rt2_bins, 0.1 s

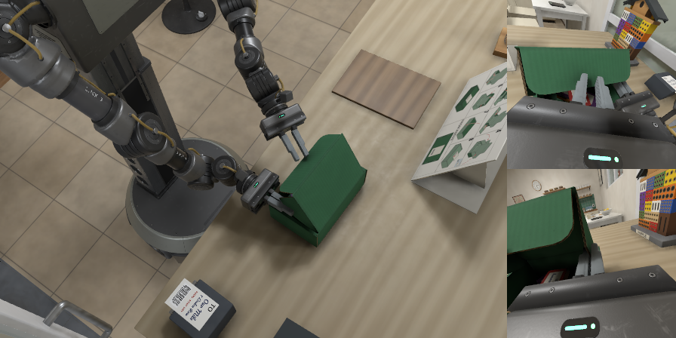R 600 -75 118, 100 -1 5, -1 -100 1, 2. L 550 44 182, 85 -42 -31, -44 -90 0, 16. Base. Camera 894 -478 1265, -34 34 -88, 80 59 -8

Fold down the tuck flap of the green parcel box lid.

0 128 128 128 128 128 128 255 128 128 128 128 128 128 218 128 128 128
